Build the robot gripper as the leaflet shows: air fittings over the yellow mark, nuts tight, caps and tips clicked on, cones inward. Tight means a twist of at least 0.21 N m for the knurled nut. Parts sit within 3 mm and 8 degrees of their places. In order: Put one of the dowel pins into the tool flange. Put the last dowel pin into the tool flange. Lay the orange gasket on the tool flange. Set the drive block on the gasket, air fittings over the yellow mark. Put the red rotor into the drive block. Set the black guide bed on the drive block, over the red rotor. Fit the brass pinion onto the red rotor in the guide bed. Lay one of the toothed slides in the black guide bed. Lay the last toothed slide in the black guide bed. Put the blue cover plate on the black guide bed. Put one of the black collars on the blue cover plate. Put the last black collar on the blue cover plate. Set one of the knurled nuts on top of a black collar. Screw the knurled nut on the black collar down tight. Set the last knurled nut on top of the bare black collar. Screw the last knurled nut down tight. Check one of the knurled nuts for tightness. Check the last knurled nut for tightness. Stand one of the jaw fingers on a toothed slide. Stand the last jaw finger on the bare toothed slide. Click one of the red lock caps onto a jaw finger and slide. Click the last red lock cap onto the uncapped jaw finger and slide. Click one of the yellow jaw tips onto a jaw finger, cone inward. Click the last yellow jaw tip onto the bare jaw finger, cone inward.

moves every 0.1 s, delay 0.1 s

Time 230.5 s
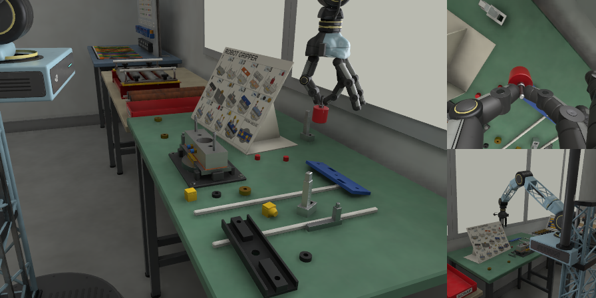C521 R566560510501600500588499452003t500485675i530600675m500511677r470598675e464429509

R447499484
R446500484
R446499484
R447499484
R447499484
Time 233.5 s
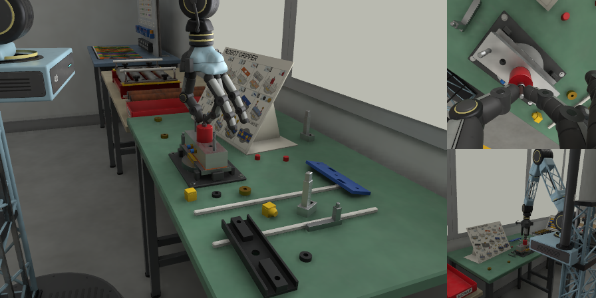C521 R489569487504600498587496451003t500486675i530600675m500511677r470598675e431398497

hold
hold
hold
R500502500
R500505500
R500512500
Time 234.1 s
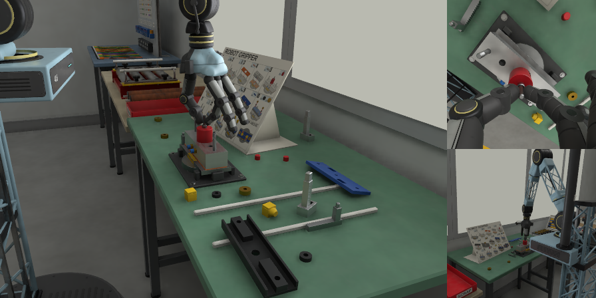C521 R489570487504600499587496451003t500486675i530600675m500511677r470598675e432399497

R500517500
R500518500
R500515500
R500509500
R500504499
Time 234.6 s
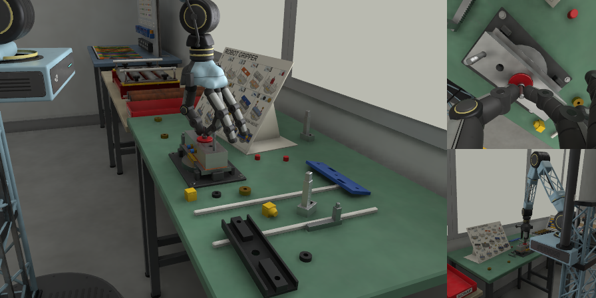C521 R489578487504600498587496451003t500486675i530600675m500511677r470598675e439403496

hold
hold
hold
R500501500t500505498m500492497r500499500
Rt500500501m500499500r500499500
Rt500499500m500501500r500501500
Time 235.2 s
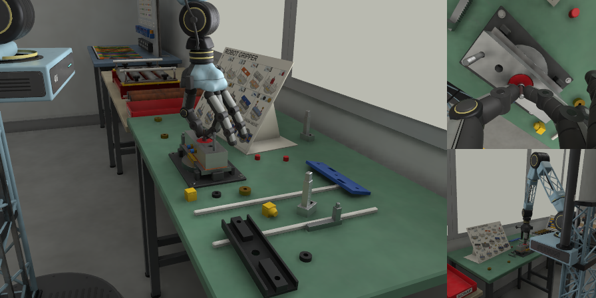C521 R489579487504600499587496451003t500485675i530600675m500511677r470597675e440403496

R500500500r500501500
R500497500t500499499m500501499
R500491500m500501500
R500479500t500497500m500503500
R500470500t500497500
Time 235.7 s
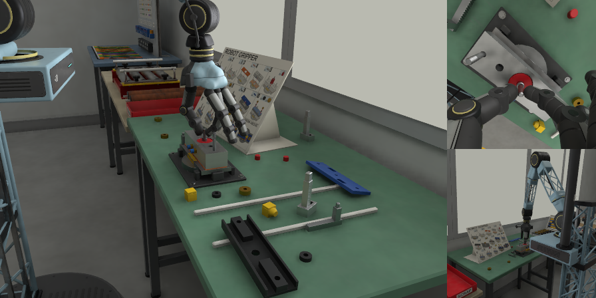C521 R489575487504600499587496451008t500482675i530600675m500514677r470598675e436401496

R499472500t500498500i500503498m500503500r500503498
R499481500i500514491m500502500r500514492
R500491500i500515490m500502501r500516490
Rt500499501i500516489m500502501r500514491
Ri500513490r500506495
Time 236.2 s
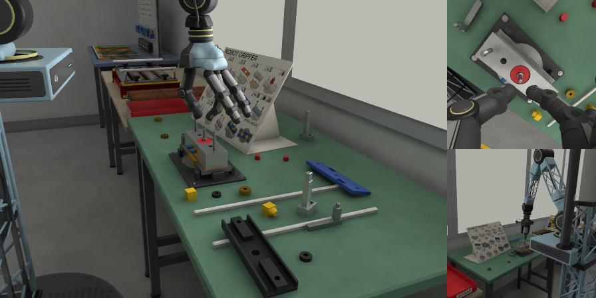C521 R488566487504600499587496451014t500480675i530614665m500518678r470612667e428396496

Ri500509493r500507494
Rt500499500m500501500r500509492
Rt500490504i500498502m500511503r500505496
Rt500469507i500486510m500532506r500499501
Rt500443504i500479515m500549506r500487508
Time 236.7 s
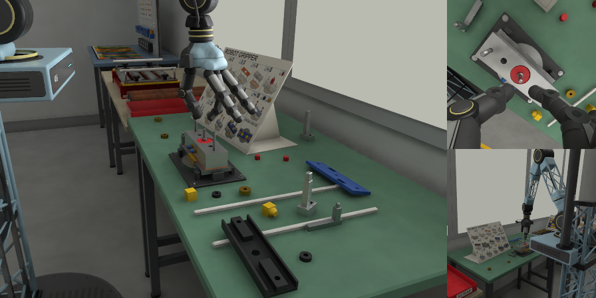C521 R488566487504600499587496451038t500469680i530619662m500531682r470615666e428397496

Rt500442498i500473516m500555498r500478512
Rt500456493i500480510r500484508
Rm500524493r500488505
Rt500488495
Rt500494498
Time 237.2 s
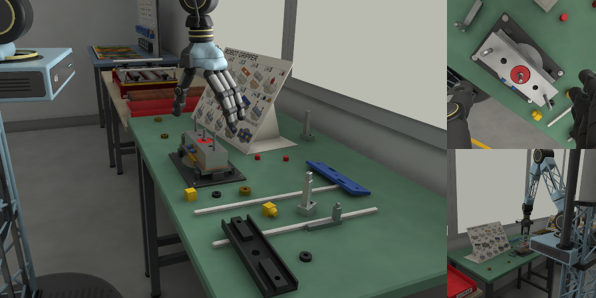C521 R488566487504600499587496451153t500411677i530591678m500588679r470592677e428397496

R500500499t500498499i500498500m500500499r500497501
R501500496500499500500t500504500i500494501m500495500r500494501
R503499491500498500500t500508500i500492500m500492500r500491500
R507497478501494500500t500510500i500490500m500490500r500490500e503501488
R510496465501491500500t500510499i500490499m500490499r500490499e505501479
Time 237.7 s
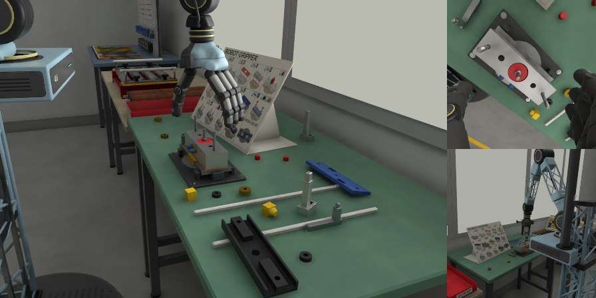C521 R490565483504600499589496455142t500416677i530581679m500581678r470581679e429397494

R513495454501489500500t500508499i500490499m500490499r500490499
R514494450501488500500t500507500i500490500m500490500r500490500
R515494449501487500500t500506500i500490500m500490500r500490500
R515495448501487500500t500507499i500489500m500489500r500489500
R515497447501487500500t500508499i500489500m500489500r500489500
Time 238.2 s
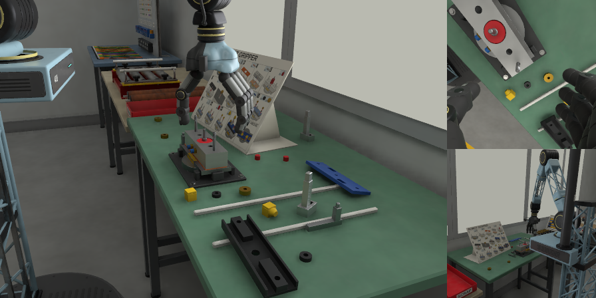C521 R497563457503600502597497476114t500427676i530565678m500564678r470565678e432398477

R515498447501486500500t500508499i500489500m500489500r500489500
R515499447501486500500t500509500i500489500m500489500r500489500
R515500447501487500500t500509500i500489500m500489500r500489500
R515502447501488499500t500510500i500495500m500495500r500495500
R515506449501488499500t500510500i500495500m500495500r500495500
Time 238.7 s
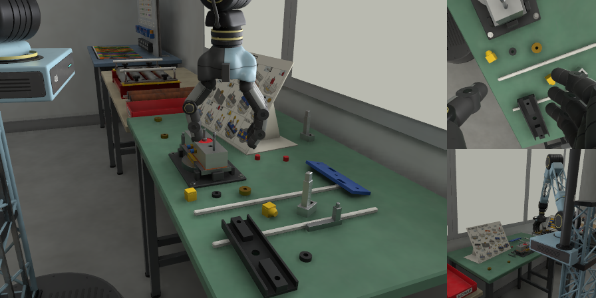C521 R505563430502600505600498500086t500439676i530549678m500549678r470549678e438403459

R514515452501488499500t500510500r500496500
R513524455500488499500t500510500i500497500
R512530457500489499500t500502500i500497500m500497500r500497500
R512532458501490499500t500501500i500499500m500499500r500499500
R512534458501490499500t500502500
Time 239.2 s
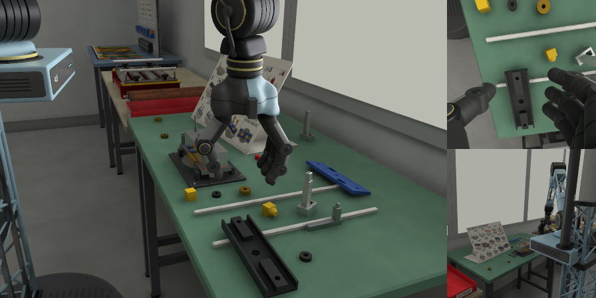C521 R511575406501600507598497521073t500449676i530546678m500545678r470545678e447417440

R512534459501490498500t500504500i500499500m500499500r500498500
R510531465500491498500t500501500i500500501m500501500r500501500
R508527472500493499500t500501500i500499500m500499500r500499500
R505519483500496499500t500501500i500501500m500501500r500501500
R502511492500498499500i500500499
